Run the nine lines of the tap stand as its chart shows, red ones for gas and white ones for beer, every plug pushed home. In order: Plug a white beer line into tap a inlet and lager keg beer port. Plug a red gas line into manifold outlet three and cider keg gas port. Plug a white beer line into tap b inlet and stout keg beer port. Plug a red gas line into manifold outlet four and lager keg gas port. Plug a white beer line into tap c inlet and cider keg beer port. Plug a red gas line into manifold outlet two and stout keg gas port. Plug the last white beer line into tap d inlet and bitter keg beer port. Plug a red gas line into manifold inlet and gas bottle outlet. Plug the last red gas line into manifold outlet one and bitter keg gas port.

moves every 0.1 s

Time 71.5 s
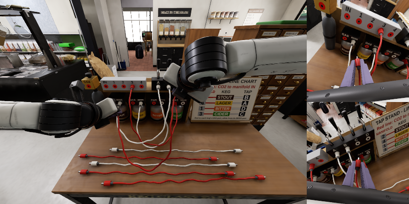C535 R525558349503567574584539462016e596507286 L461581345511564576588459522017e383522273 E500535

R449489509503482505500 L509508517500514499500
R449493512503482506500 L509510520500514499500
R449498516502482506500 L510512525500514499500
R450503519501483506500 L511513529500512500500
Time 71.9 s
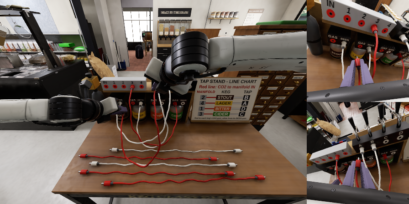C535 R502555354478564574588546486016e591510290 L465585354527563573590458503017e381526272 E500535

R457512525501487505500 L512514530500508500500
R467520530501492503500 L512512529e518501520
R478522528501496501500 L510510524e516500517
R488518522 L507507518501500500500
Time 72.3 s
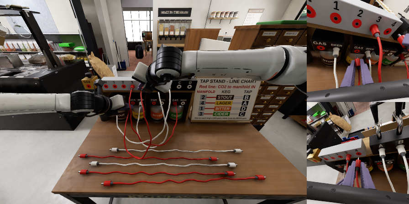C535 R487561365466562571587550499016e582517296 L470591366532563570591458497017e387526280 E500535

R495510512 L503503509
L501500502500500500500
hold
hold
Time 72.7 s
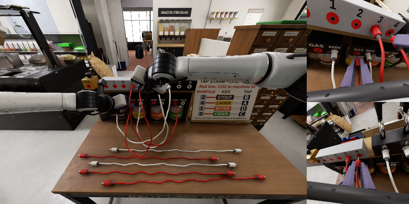C535 R485564368465561571587550499016e580519298 L471591368532563571590458496017e389527281 E500535

L500501500
hold
hold
hold
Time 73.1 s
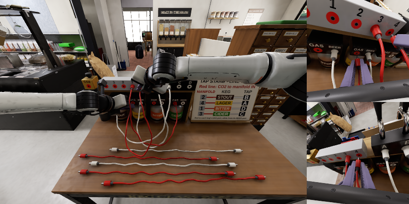C535 R485564368466561571587550499016e580519298 L471591368532563571591458496017e389527281 E500535

hold
hold
hold
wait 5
R500501505 L501499506
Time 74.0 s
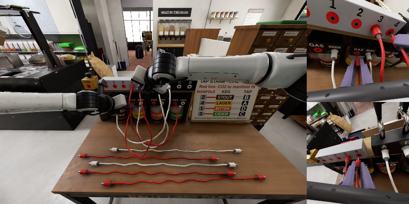C535 R485564368466561571587550499016e580519298 L471591368532563570591458496017e389527281 E500535

R500501509500500501500 L501499512
R500501511 L500500513
R500499511 L500500511
R501499509 L500499509
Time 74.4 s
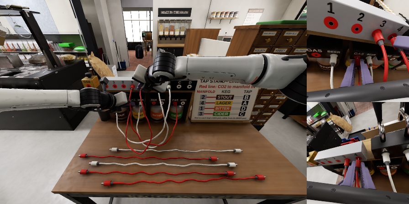C535 R485564372465562571586551499016e579520298 L471591373532563570591458496017e391527283 E500535

R501499509 L499499509
hold
R500499506
hold
hold
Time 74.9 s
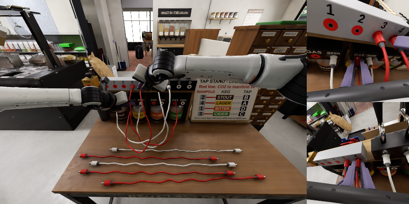C535 R485564373465562570586550499016e579520299 L471591374533564570591458496017e392526284 E500535

R501499509 L499499509
R501498513 L499499513
R501498514 L499499514
R500499515 L499499514
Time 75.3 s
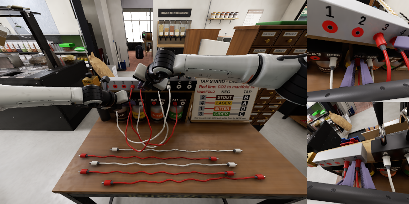C535 R486564375465563569586550498016e578521299 L471591376533564569591458496017e393526285 E500535

R501498512
R501499511 L500498511
R501499505e501496499 L500499505
R500500500 L500500499
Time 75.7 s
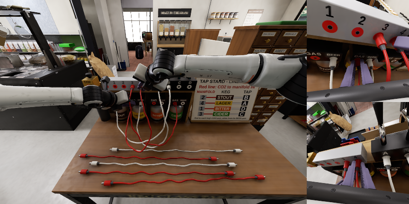C535 R486564374465562570586550499016e579520299 L471592375532564570591458497017e393526285 E500535

R500500499 L500500498
R500500499
hold
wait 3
R500500497
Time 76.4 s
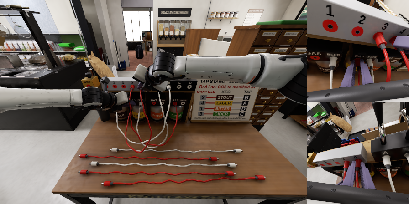C535 R486564374465561571586551499016e579520298 L471592375532563571591458496017e392527284 E500535

hold
hold
R500499497500500500511 L500500498500500500510
hold
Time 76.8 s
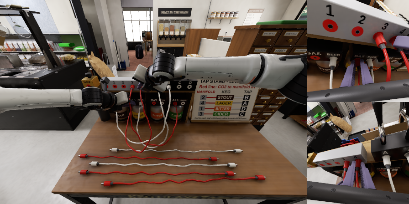C535 R486564374465561571586551499016e579520298 L471592375532563571591458496017e392527284 E500535

hold
L499499499
hold
R500499499
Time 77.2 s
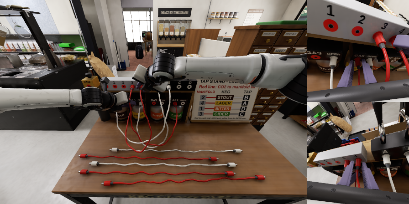C535 R485564373465561571586551499027e579520298 L471592375532563571591458496027e391527284 E500535

R501499499 L499500498
R506489488 L496495488
R514478475500500499500 L492490477
R526477467500504498500 L488485469500499500500e482492479
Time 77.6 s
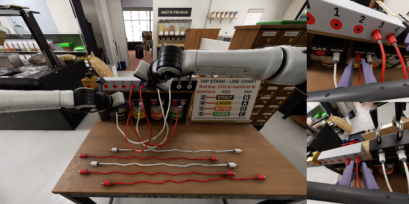C535 R490558366466561572587550499027e583517296 L468589368532563571590458497027e388527280 E500535

R537483467499508497500 L486484465500497500500
R546491471499513496500 L486484464499493500500
R551499475498516495503 L487484465499489500500
R553506479497518494500e515487486 L488485469500487500500
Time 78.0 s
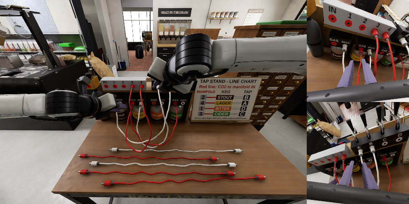C535 R510555354484563576587545481027e593510289 L462581352524563574590457508027e380524271 E500535

R554511481497518493500e512489488 L489487473500486501500
R554515483497518493500e511494491 L490491476499485501500
R554519484496519494500e511499493 L492495478498485502513
R553524485495519495500e510503495 L493501481497485504500
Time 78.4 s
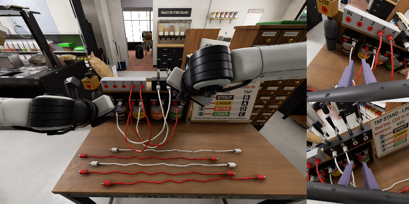C535 R533562346510567574582536456030e599508285 L458578342506564576587459527027e382520271 E500535

R552527486495519495500e510504496 L493506483497486505500
R552529487494519495500 L494512484496486505500
R550530487494518495500 L494517484495487506500
R549531488494518495500 L495520484495487507500
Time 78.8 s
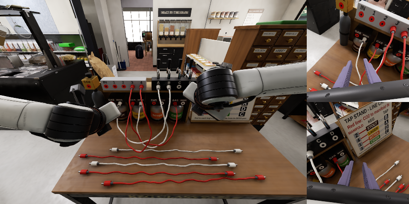C535 R555574341533571562569526433030e604511283 L455584335485568571583469547040e392516280 E500535

R548532488495518495500 L495523483495487506500e532497524
R547532489495518496500 L495525481495487506500
R546532489495518496500 L494527480495487506500
R545533488495518496500 L495529481495487506500
